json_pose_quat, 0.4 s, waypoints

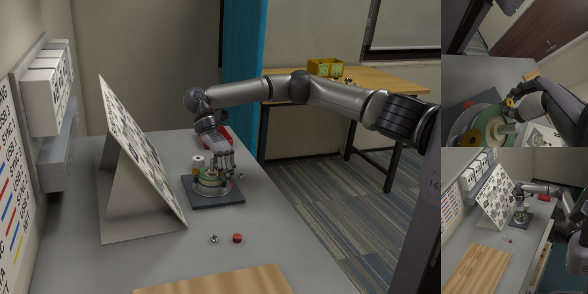R 393 -407 74, 0 12 -99, 0 99 12, 14, tips 13 25 105, 20 51 106, 6 51 106, -9 34 55. Base. Camera 872 263 546, -51 -74 -43, -83 56 4
{"arm": {"position": [0.393, -0.407, 0.074], "rotation": [0.000, -0.002, 0.998, 0.062], "gripper": 0.014, "thumb": [0.013, 0.025, 0.105], "index": [0.020, 0.051, 0.106], "middle": [0.006, 0.051, 0.106], "ring": [-0.009, 0.034, 0.055]}, "base": [0.000, 0.000, 0.000]}

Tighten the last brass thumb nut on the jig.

{"arm": {"position": [0.392, -0.407, 0.073], "rotation": [0.017, 0.306, 0.950, 0.059], "gripper": 0.000, "thumb": [0.015, 0.046, 0.097], "index": [0.019, 0.040, 0.101], "middle": [0.005, 0.041, 0.101], "ring": [-0.009, 0.034, 0.051]}}
